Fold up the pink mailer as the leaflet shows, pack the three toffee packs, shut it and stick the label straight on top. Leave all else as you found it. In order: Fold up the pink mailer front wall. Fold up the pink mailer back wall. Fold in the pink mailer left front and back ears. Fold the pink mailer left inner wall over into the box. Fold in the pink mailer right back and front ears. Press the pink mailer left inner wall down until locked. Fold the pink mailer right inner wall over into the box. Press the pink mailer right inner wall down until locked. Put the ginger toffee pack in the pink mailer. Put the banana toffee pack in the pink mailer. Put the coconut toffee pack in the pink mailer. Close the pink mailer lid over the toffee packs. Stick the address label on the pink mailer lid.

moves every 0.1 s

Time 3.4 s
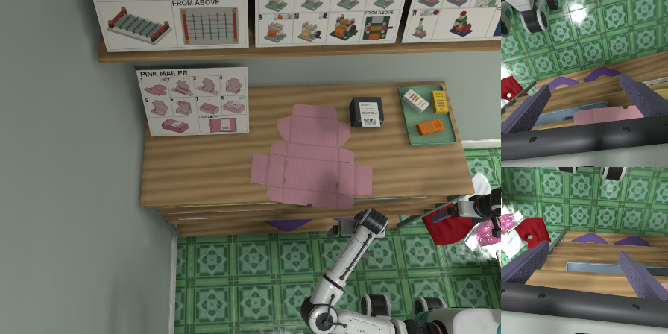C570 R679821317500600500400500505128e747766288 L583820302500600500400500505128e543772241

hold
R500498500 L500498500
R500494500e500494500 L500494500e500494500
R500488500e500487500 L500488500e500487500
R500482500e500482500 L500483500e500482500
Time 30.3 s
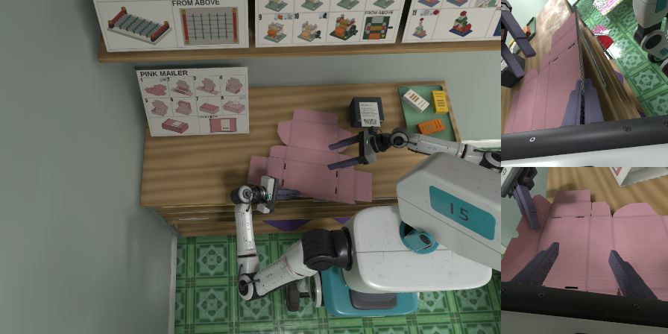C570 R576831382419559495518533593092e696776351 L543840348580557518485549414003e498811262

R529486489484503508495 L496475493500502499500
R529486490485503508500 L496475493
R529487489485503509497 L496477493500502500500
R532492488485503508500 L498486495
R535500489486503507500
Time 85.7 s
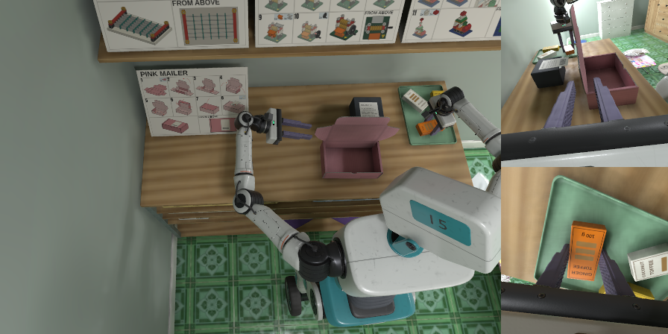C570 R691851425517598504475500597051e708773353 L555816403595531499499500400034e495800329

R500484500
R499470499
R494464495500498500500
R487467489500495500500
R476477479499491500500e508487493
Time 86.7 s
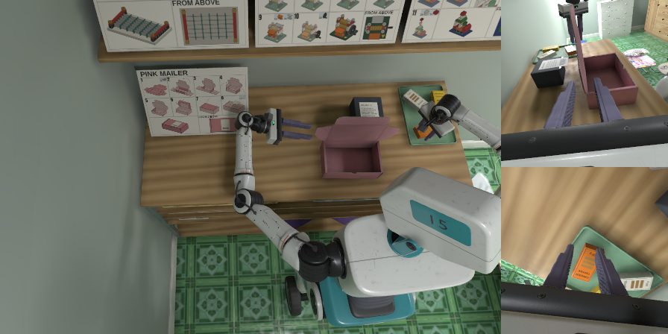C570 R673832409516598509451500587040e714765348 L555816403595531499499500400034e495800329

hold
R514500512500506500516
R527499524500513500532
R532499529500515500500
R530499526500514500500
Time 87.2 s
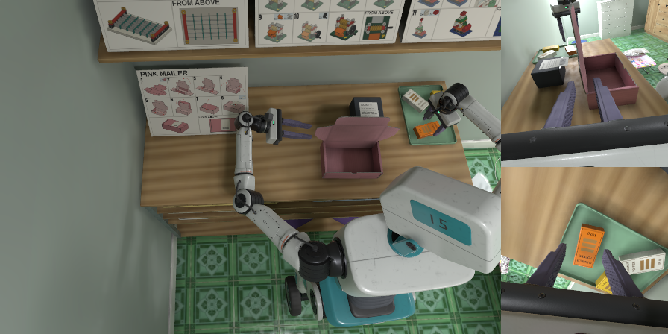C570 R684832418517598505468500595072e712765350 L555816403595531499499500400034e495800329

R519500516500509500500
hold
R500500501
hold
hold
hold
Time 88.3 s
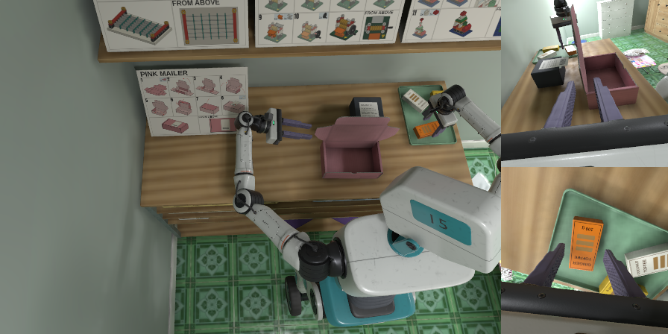C570 R688845422517598504474501596072e709770352 L555816403595531499499500400034e495800329

R501520500
R500513500
hold
hold
R500500500501500500468
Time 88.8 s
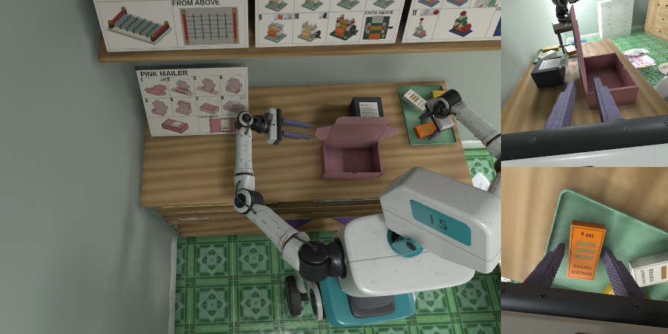C570 R688851422517598504474501596072e709773352 L555816403595531499499500400034e495800329

hold
hold
hold
hold
hold
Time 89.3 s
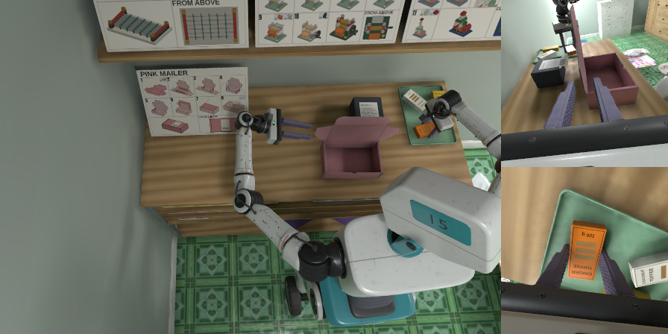C570 R688851422517598505474500596051e709773352 L555816403595531499499500400034e495800329

R500497500
R500483500
R499468499
R493463493499497500500
R485467486499493500500
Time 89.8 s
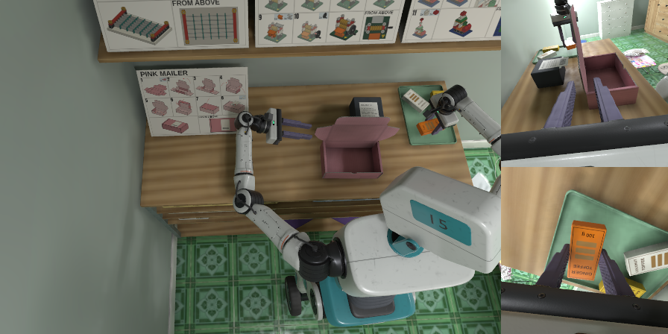C570 R687840421517598505472500596051e711768351 L555816403595531499499500400034e495800329

R473477477500489500500
R464487469500485500500
R461493465499483500500e505494495
R460494464499482500500e502494498
R459494464499482500500e500496500
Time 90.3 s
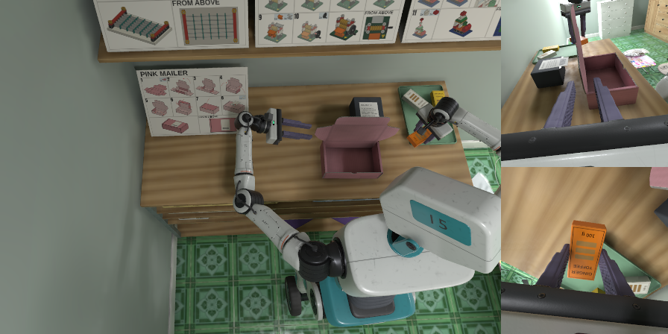C570 R668832404515598510446500584051e714765348 L555816403595531499499500400034e495800329

R459493465499483501500e495496504
R458494466499483501500
R457494468499482500500
R454493472499481500500
R451493477499481500500
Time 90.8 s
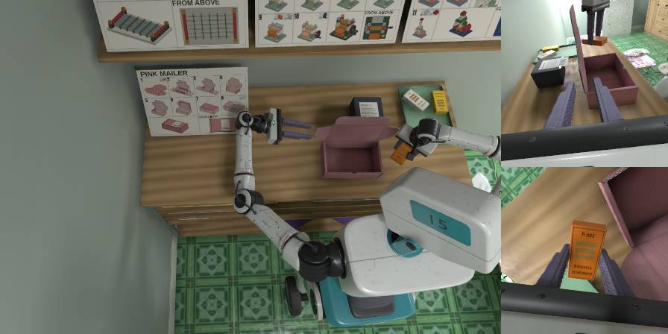C570 R645828386511598514421500561051e709763353 L555816403595531499499500400034e495800329

R449494485499482501500
R448495491499482501500
R448496495500482500500
R449498498500482500500
R450499500500481501500e460497514
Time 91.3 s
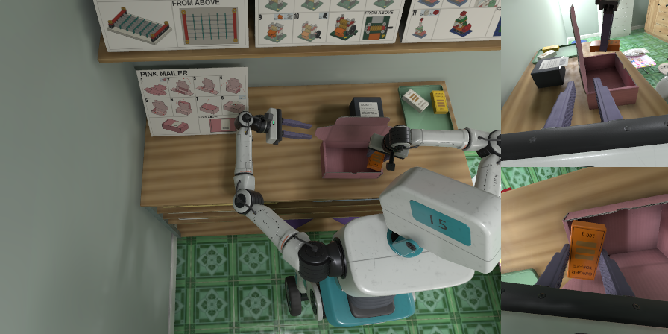C570 R617826381506598516405501530051e687761364 L555816403595531499499500400034e495800329

R450500502500481501500e461497511
R450501503501482501500e459500509
R454502503501484501500e463501506
R472500502500490501500
R492500501500496501500
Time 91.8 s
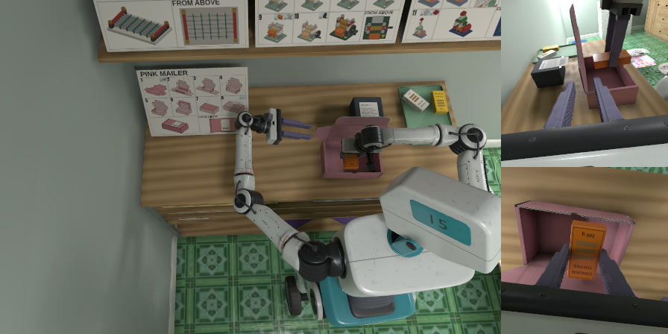C570 R593827382501599517400501501051e667761368 L555816403595531499499500400034e495800329

hold
R501500500
R499502501
R497514507500501500500
R495527513
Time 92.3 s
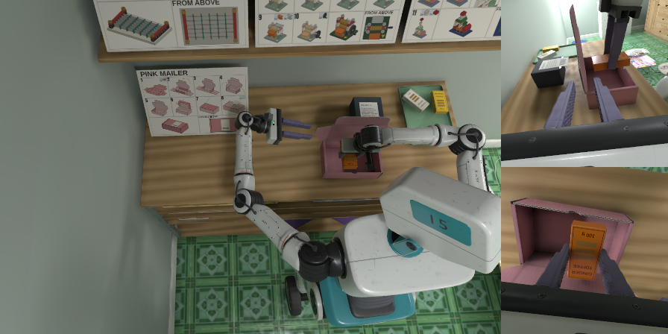C570 R592829384500599517400500500051e667762368 L555816403595531499499500400034e495800329

R495533512
R496533507
R498531503
R500528502
R501523501
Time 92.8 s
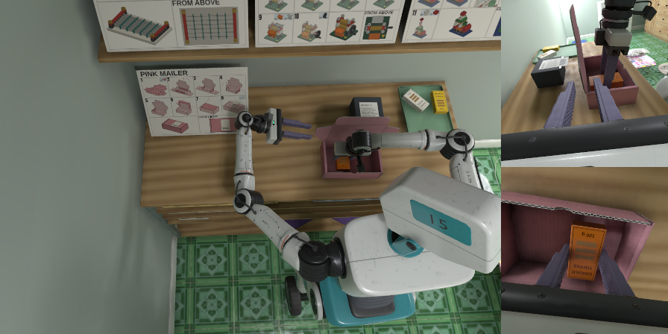C570 R591847388500599517400500501051e665771368 L555816403595531499499500400034e495800329

R500517500500500500511
R500508500
hold
R500500500
hold
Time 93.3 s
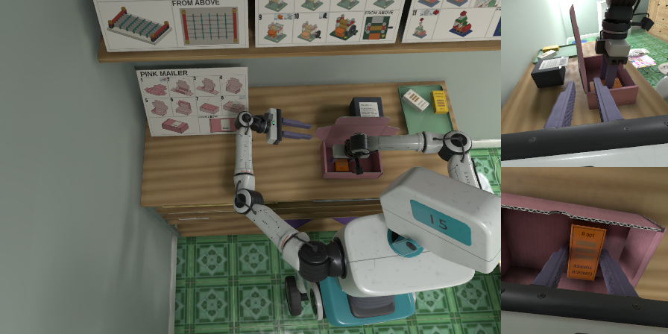C570 R591851388500599517400500501062e665774368 L555816403595531499499500400034e495800329

hold
hold
hold
R500485498
R500469496
R500459494
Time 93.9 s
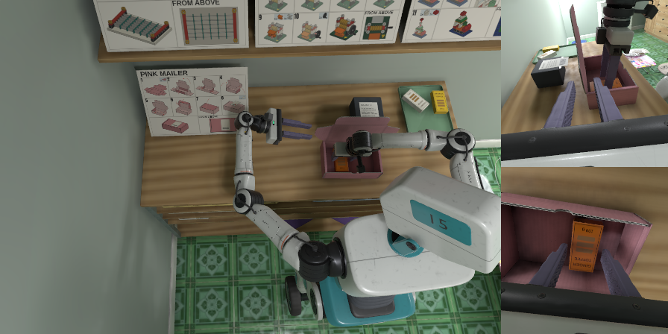C570 R591842387500599517400500501062e665770369 L555816403595531499499500400034e495800329

R503458493
R513463494501500500500
R525470496502501500500
R539483500502501499500
R547495503502500499500
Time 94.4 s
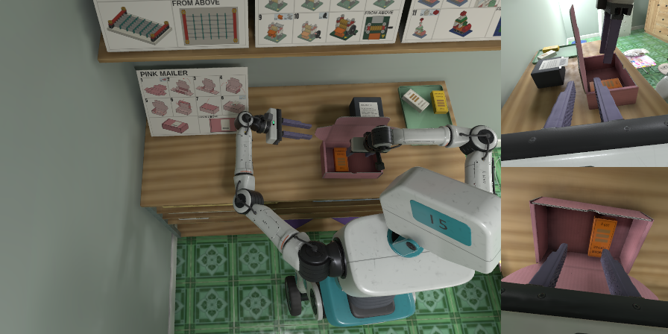C570 R604827385500598521400500501062e676761367 L555816403595531499499500400034e495800329

R551500504503500500500
R551500505503500500503
R551500505503500499500
R551500505503501499500
R550500506504501499500
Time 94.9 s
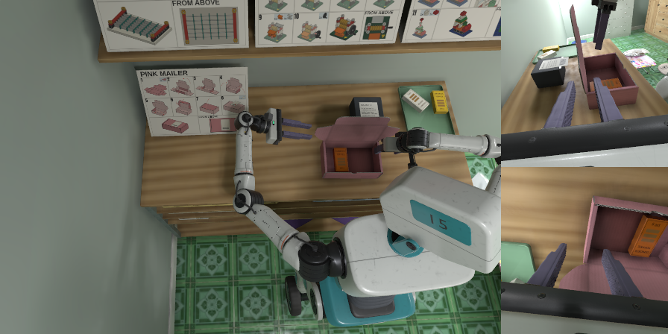C570 R632827388500596527400499502065e703762356 L555816403595531499499500400034e495800329

R550501509504500499500
R548501515504500499500
R546500520504501499500
R544501525505501499500
R541501530505500499503e519502477
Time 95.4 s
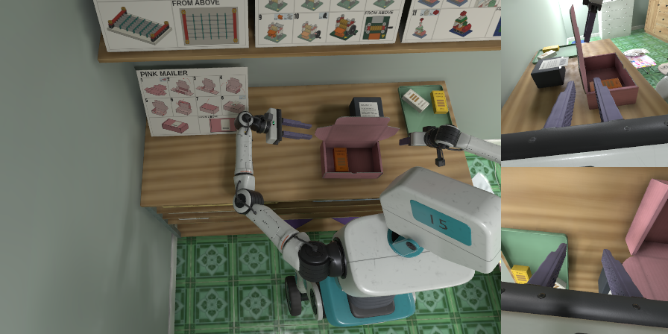C570 R658827398501594535400500502065e722765339 L555816403595531499499500400034e495800329

R538501534505500500500e512499483
R536500537506501500500
R535501537507501499500
R535501536507500499500
R536501536507500500500
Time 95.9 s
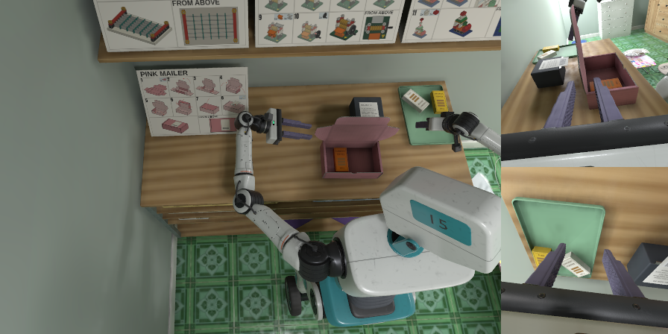C570 R678828418501589545400500502068e727766332 L555816403595531499499500400034e495800329

R535501537507501500500
R534501538508501499500
R533500538509501499500
R533500538509501500500
R533500538510500500500
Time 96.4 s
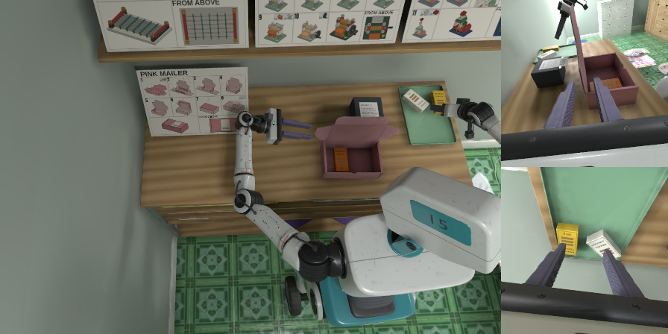C570 R697828439502582558400500504068e727768332 L555816403595531499499500400034e495800329

R533500539511500500500
R530500536510501500500
R518500523506501500500
hold
hold
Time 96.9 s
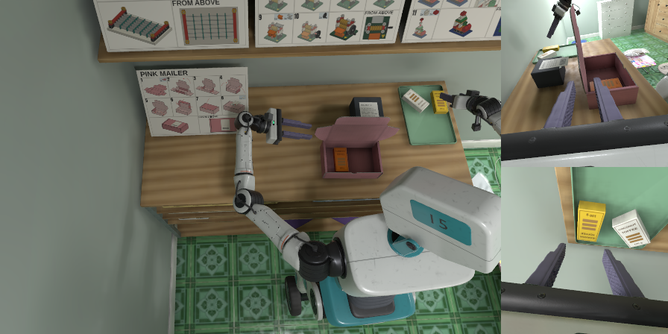C570 R707828451503575566400500504068e726770334 L555816403595531499499500400034e495800329

hold
hold
hold
R498517506501499500503
R497532511501498500500e492508511
R499534510e491507512
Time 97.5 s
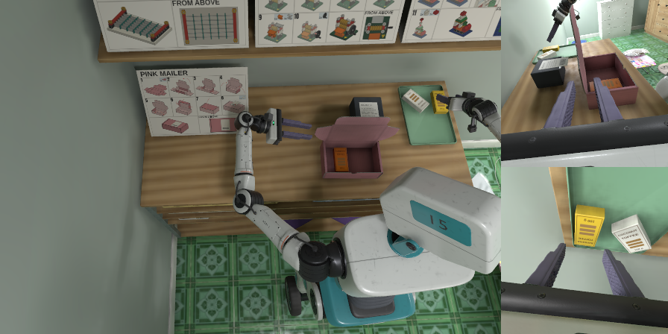C570 R706836453502574567400500503068e724772337 L555816403595531499499500400034e495800329

R500525508500499500500
R500523505
R500521505
R500513503
hold
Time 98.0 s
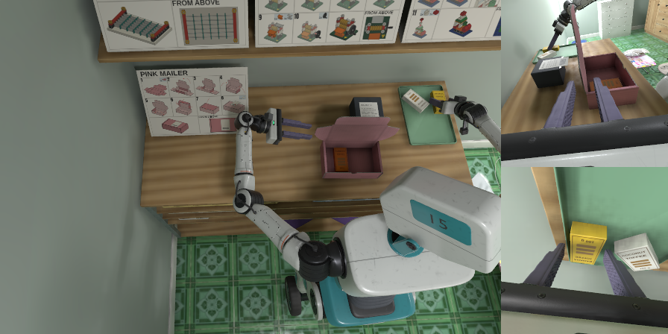C570 R706847457501574567400500502071e720776341 L555816403595531499499500400034e495800329

hold
R500500500500500500469
hold
hold
hold
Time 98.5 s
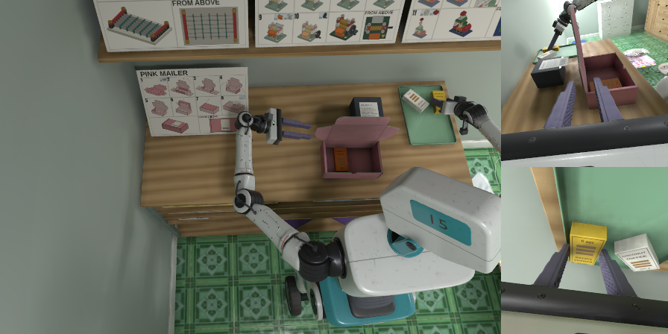C570 R706847457501574567400500502051e720776341 L555816403595531499499500400034e495800329

hold
hold
R500497500
R500484500
R499468500
R496461496
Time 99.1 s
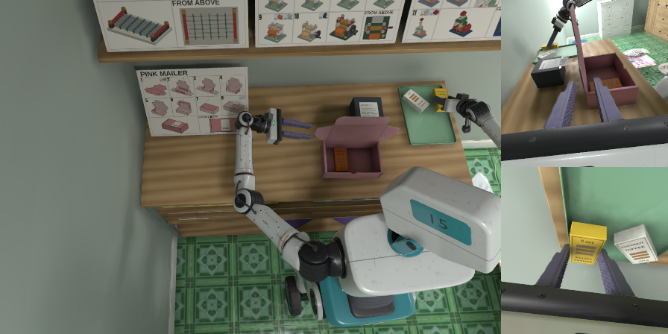C570 R706840457501574567400500502051e721773340 L555816403595531499499500400034e495800329

R491461490
R482464481
R474469473
R470472469
R469472468
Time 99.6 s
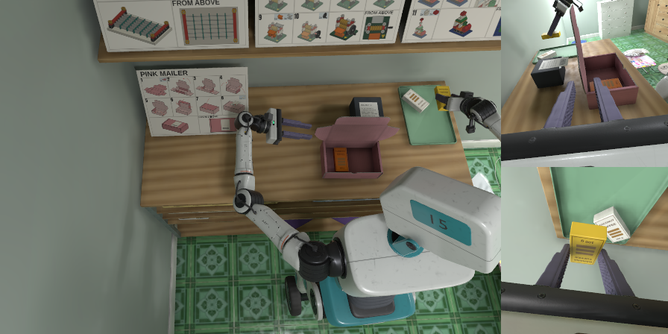C570 R696822445501574567400500502051e727768332 L555816403595531499499500400034e495800329

R468473468
R468474468
R468474468
R467475467
R466478466
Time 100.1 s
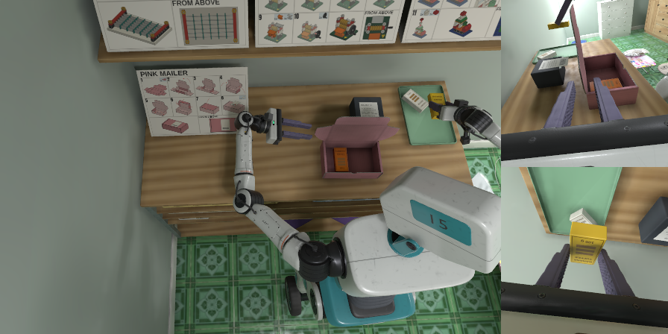C570 R678807427501574567400500502051e730764328 L555816403595531499499500400034e495800329

R465480466e497489504
R464483466
R463485465
R463487464
R463487464
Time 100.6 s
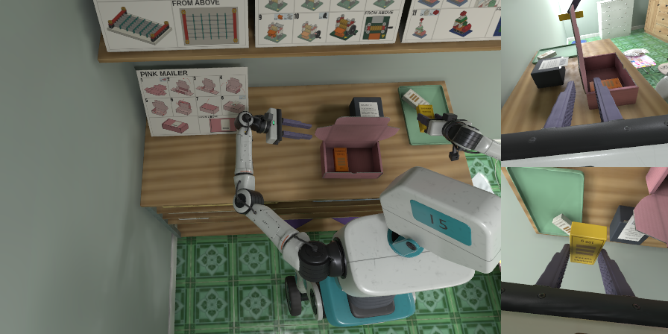C570 R659798408501574567400500502051e726759333 L555816403595531499499500400034e495800329

R462488465
R462489465
R461493466
R460499468e466481530
R459509474499499500500
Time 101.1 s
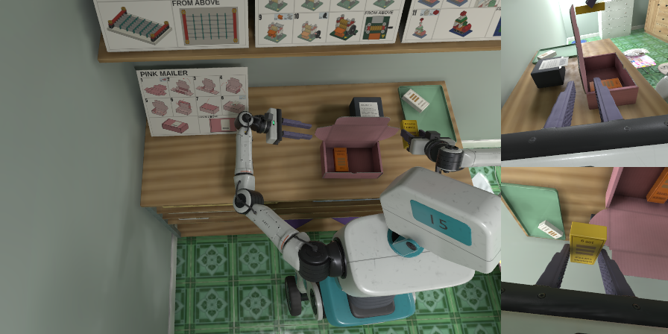C570 R639793389501574567400500502051e712751347 L555816403595531499499500400034e495800329

R460519481
R463529489
R467534495
R470537498
R471538500
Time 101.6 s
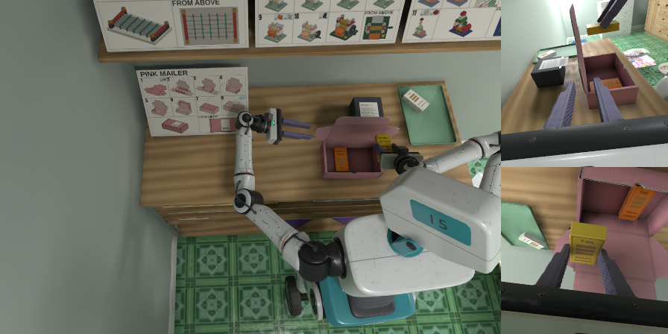C570 R619809383501574567400500502051e689754362 L555816403595531499499500400034e495800329

R471539501
R473536500
R484521499
R495506500
R500500500
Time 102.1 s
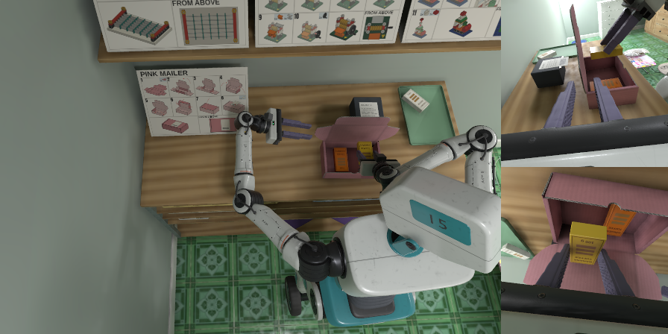C570 R609823384501574567400500501051e677762367 L555816403595531499499500400034e495800329

hold
R500502501
R500515506
R500528510
R500533509
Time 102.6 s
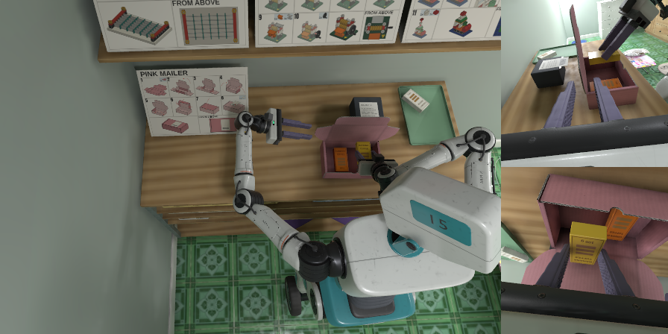C570 R609830386501575567400500501051e677765367 L555816403595531499499500400034e495800329

R500532505
R500530502
R499528501
R500523501
R500516500500500500511
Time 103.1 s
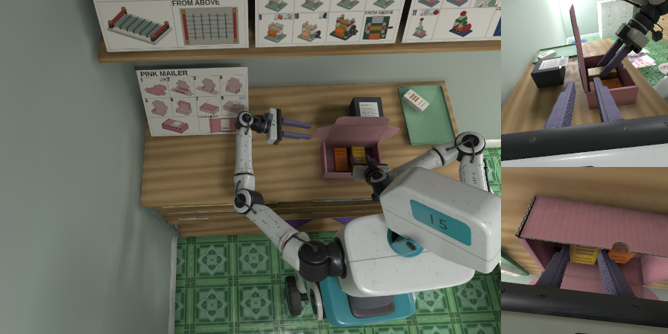C570 R609846388501574567400500501051e676774367 L555816403595531499499500400034e495800329

R500508499
hold
R500500500
hold
hold
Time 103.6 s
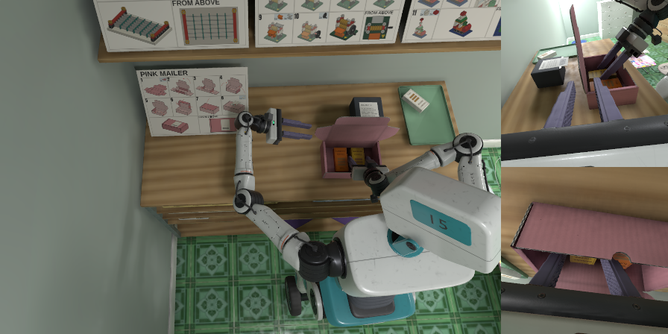C570 R609848388501574567400500501062e675775367 L555816403595531499499500400034e495800329

hold
hold
R500484498
R500468496
R500459494
R502457492500501500505
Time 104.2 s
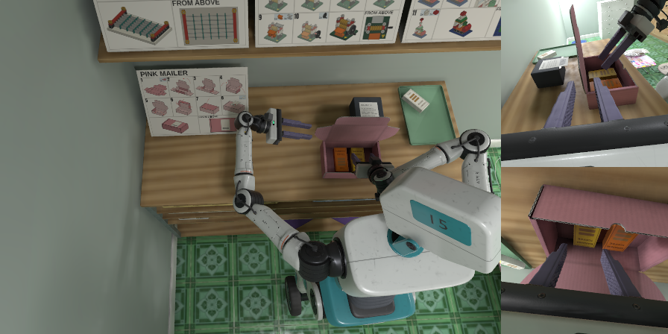C570 R609834386501574567400500501062e676769367 L555816403595531499499500400034e495800329

R511457493500502500500
R522458496500504500513e520472494
R531461498500505500500e527469489
R536464500500506499508e531462484
R538465501500507499500e533466480
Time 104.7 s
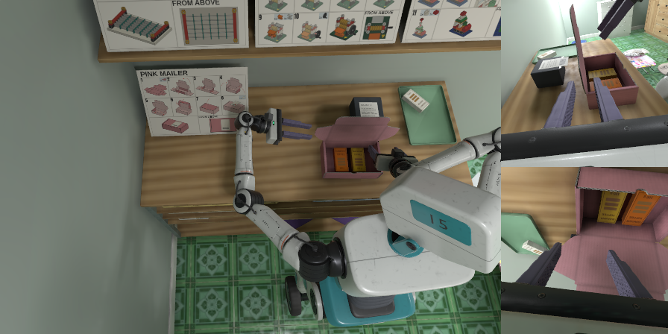C570 R623812384506574567400500509083e688752362 L555816403595531499499500400034e495800329

R539465502500507500508
R540468505500507500500
R540471511500508499507
R539479521500509499500
R538489530500510500506
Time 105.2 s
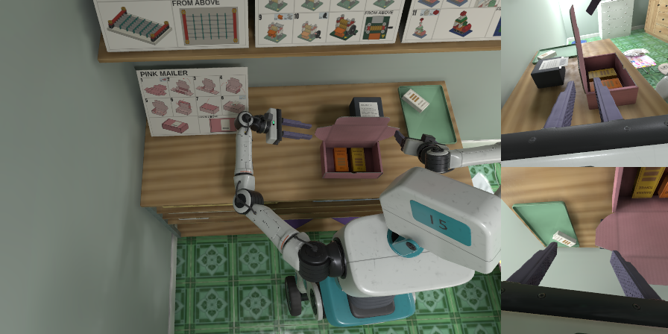C570 R645797391516575565403500524104e708746349 L555816403595531499499500400034e495800329

R534499537500510500500
R530507541500509499504
R527511543501509499500
R526512544501509500505
R525513544501509500500
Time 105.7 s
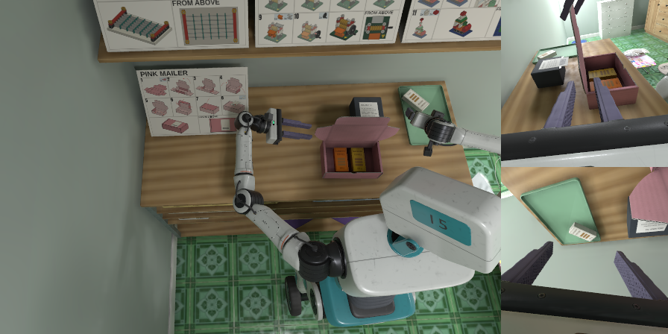C570 R661801414527575560409500541113e713752346 L555816403595531499499500400034e495800329

R525513544501508500505e496504505
R524513544501508500500
R524513544501508499505
R522517543501509499500
R519520543501510500500
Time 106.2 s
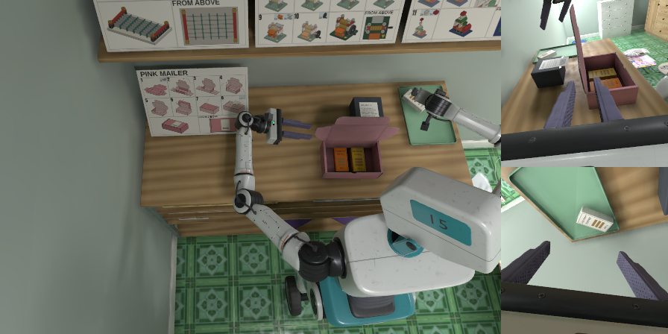C570 R675809437538575555417501556123e708755352 L555816403595531499499500400034e495800329

R513527540501511500500
R507533537501512500500
R500539533501513500500
R495540527501512500500
R494526515501507499500
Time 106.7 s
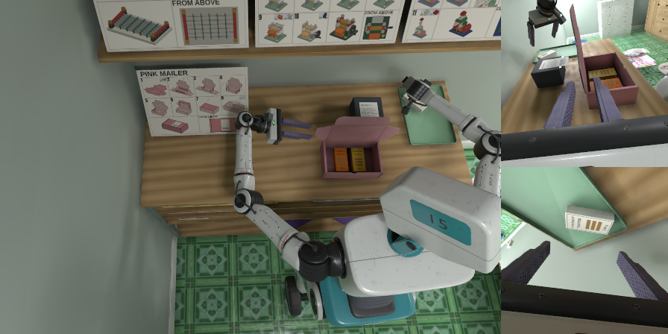C570 R677828455549575544432501573123e689764364 L555816403595531499499500400034e495800329

hold
hold
hold
hold
hold
R504517503
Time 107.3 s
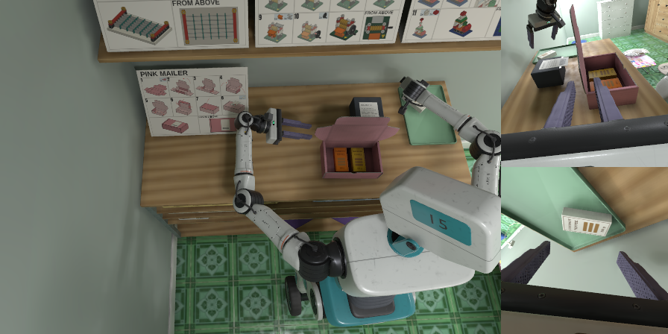C570 R677828455550574545432501574123e686766365 L555816403595531499499500400034e495800329

R508533505
R507535505
R505526504
R504522504
R504520504
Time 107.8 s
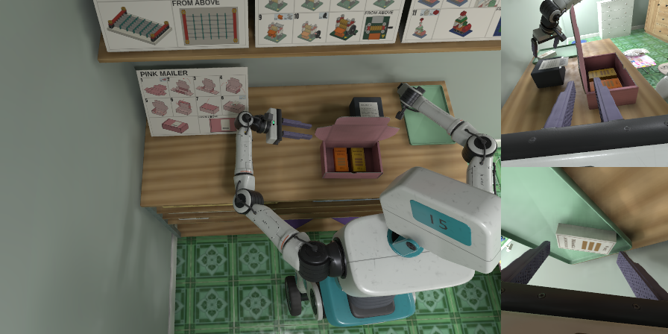C570 R680844458550574545433501574123e683774365 L555816403595531499499500400034e495800329

R502513502
hold
hold
R501500500500500501469
hold
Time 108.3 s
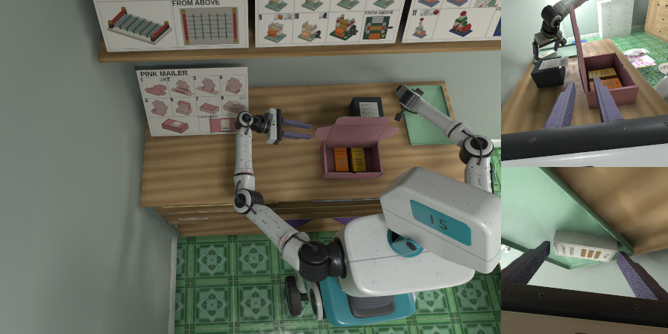C570 R681847458549574545432500574123e683775365 L555816403595531499499500400034e495800329

hold
hold
hold
hold
R500497500
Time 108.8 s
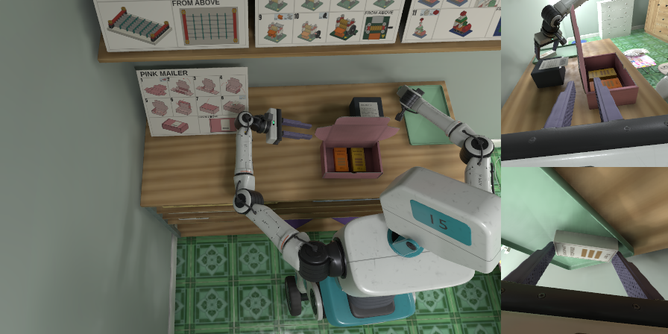C570 R681847458549575545432500574104e683775365 L555816403595531499499500400034e495800329

R500484500
R499469500
R498461496500499500500
R497460491500497499500
R492461483500492500500
